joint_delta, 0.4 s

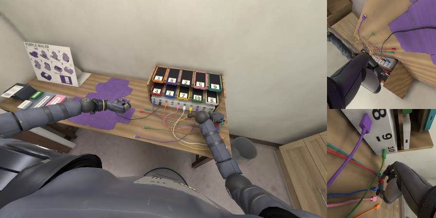R joints 17 9 -32 88 -37 -93 35, 519 -246 21, -16 -58 -80, 93 -36 7, 4, tips 18 33 106, 18 60 109, 6 45 65, -10 43 58, -22 42 52. L joints 0 80 -34 104 -27 25 -28, 488 336 133, 94 -27 -20, 34 78 53, 0, tips 21 -44 81, 17 -48 125, 6 -44 75, -10 -40 66, -22 -39 60. Torso joints 766. Base. Head 14 55. Camera 120 17 667, 56 14 -82, 24 -97 0

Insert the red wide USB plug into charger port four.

R477568546630574505413496t500502499i501495498m500500500r500500499l500500500 Lt501500500i500500500m500500500r500500500l500501501 B500500500 E501500
